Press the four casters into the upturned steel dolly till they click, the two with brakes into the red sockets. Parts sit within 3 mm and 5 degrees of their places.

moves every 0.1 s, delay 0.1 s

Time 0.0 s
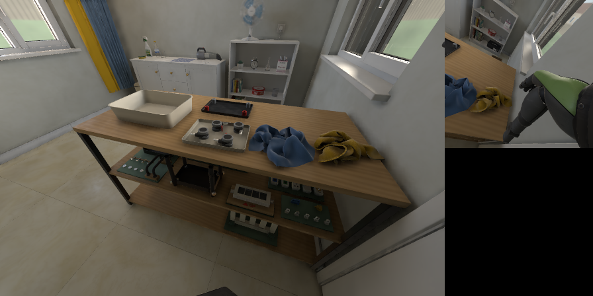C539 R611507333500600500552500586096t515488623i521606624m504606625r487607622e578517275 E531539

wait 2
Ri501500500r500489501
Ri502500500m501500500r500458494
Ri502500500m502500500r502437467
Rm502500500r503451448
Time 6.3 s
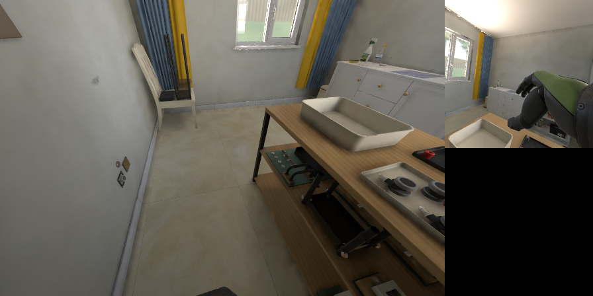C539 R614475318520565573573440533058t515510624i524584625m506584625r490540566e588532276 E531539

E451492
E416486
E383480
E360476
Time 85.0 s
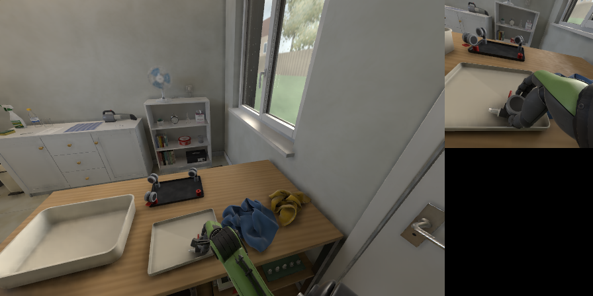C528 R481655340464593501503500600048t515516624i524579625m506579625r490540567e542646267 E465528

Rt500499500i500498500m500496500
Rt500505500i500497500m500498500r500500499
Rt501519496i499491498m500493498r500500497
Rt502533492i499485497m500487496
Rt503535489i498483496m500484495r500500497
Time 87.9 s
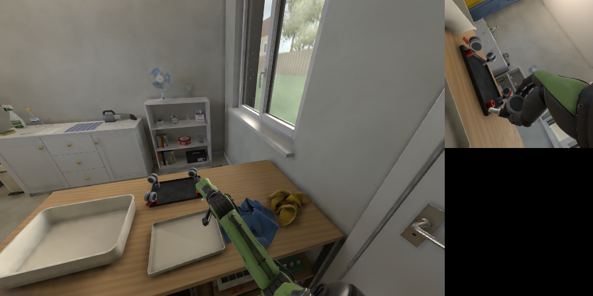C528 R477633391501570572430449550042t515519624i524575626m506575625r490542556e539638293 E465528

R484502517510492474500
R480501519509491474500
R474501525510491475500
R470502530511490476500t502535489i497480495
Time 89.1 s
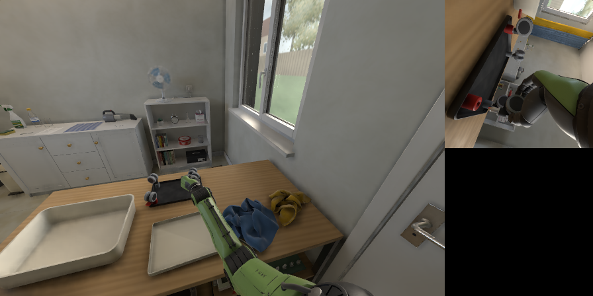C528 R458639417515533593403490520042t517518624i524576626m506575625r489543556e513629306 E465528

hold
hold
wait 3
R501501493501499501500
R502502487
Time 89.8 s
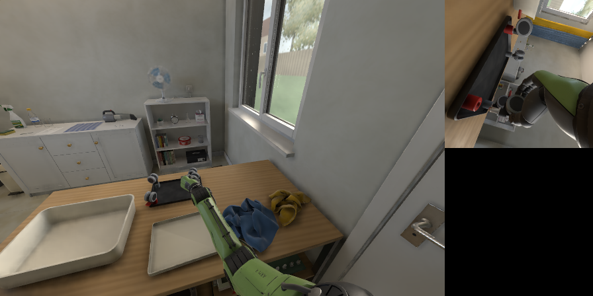C528 R458639416515533593403490520042t516518624i524576626m506575625r489543556e513629306 E465528

R502505486501499501500
R501506490
R500508494
R500506498t501535489i498481495
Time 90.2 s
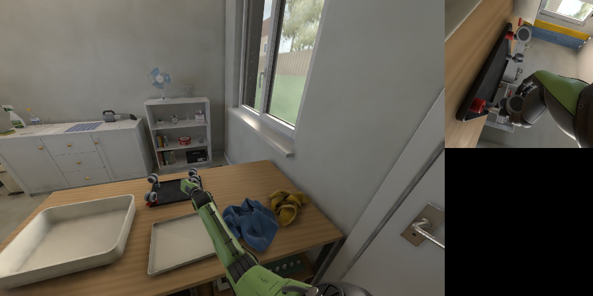C528 R459641412514532594402488518042t516518624i524576626m506575625r489543556e515632302 E465528

R500507499500500500500
R500507499
R500507499
R500506500
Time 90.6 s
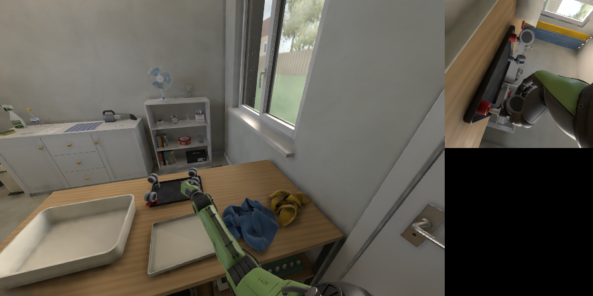C528 R459643411513532594402488518042t515518624i524575625m506575625r489543556e515633301 E465528

hold
hold
hold
R500503500t504541485i497478494m499480492
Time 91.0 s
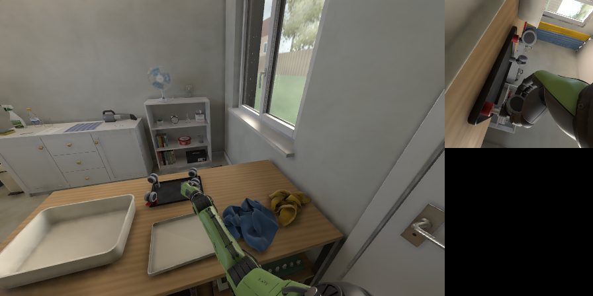C528 R459645411513532594402488518042t515518624i524575625m506575625r489543556e515633301 E465528

R500506500t504542484m499479492
R500508500t505543484i497477494
R500508500500500500500
R500509499i498477494
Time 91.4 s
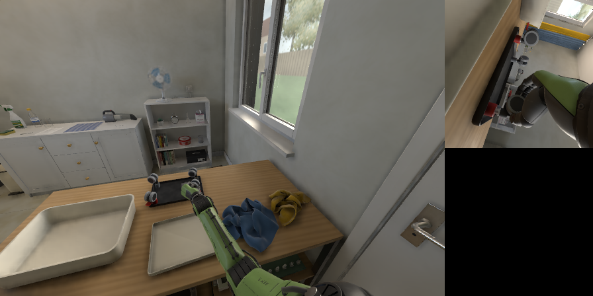C528 R459647411513532594402488518041t515519624i523575625m506575625r489543556e515633301 E465528

R501510498
R501511498
R502513498
R502516498499500499500
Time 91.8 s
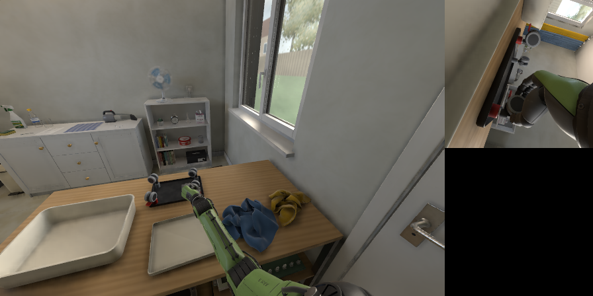C528 R459649411512531594402487517041t514519624i524575625m505575625r489543556e515634301 E465528

R502518498
R502520498
R503521498
R503521498
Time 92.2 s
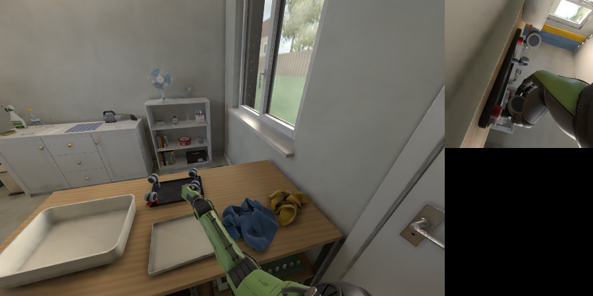C528 R459650411512529595402486517041t511519624i523575625m504576625r489543556e515634301 E465528

R503521498
hold
hold
R502511499497500498500
R501502500499500499500
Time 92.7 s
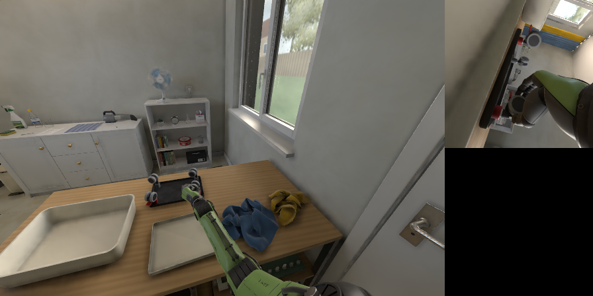C528 R459650411512529595403485517041t510520624i523575625m504577625r489543556e515634301 E465528

R500498500500500500500
R500495500
Rt506542484
hold
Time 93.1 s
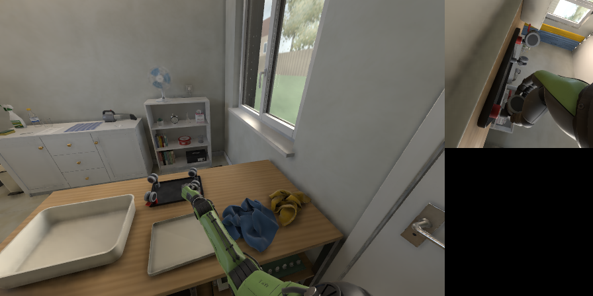C528 R459649410512530595403485517041t514519624i525575625m506576625r489543556e516634300 E465528

R499497500501500500500
hold
hold
R500499500500500500500
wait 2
Rt503543483i497478494m500480493
Rt502537488i497481496m500482495
Rt500516497i499492499m500492498
Rt500499500i500501500m499500500
Rt500498500i500502500m500502500
Rt500498500i500503500m500503500
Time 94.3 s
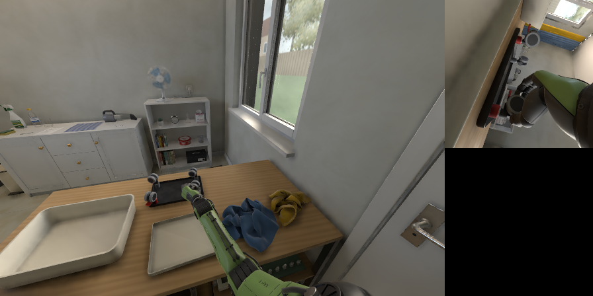C528 R459649410512529595403485517045t514517624i525577626m506577625r489543556e516634300 E465528

R500501499t500497500i500504500m500504500
Rt500490500i499509500m500510500r500499504
Rt500489500i499508500r500499505
Rt500494500m500505500r501499505
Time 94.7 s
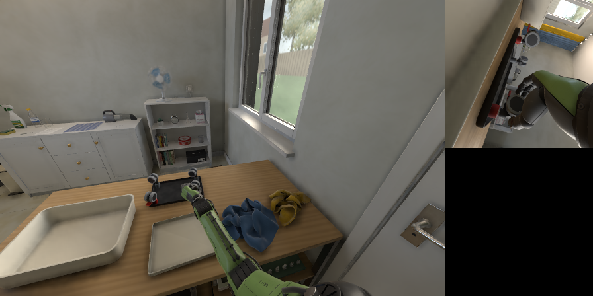C528 R459649410512529595403485517059t514510624i525584626m506584625r489542558e516634300 E465528

Rt501499500r501499505
Rr500499505
R500500500r500499504
hold
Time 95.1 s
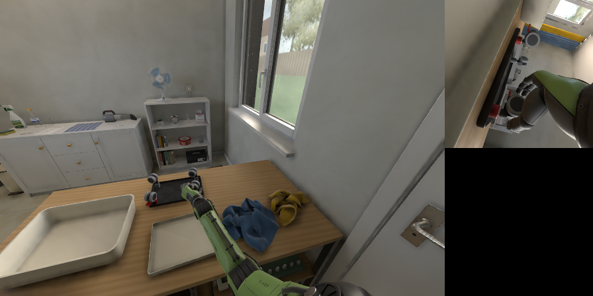C528 R459649410512529595403485517065t515506624i524587626m506587625r490541565e516634300 E465528

hold
R499490496
R498479492501499500500
R497469487502499501500
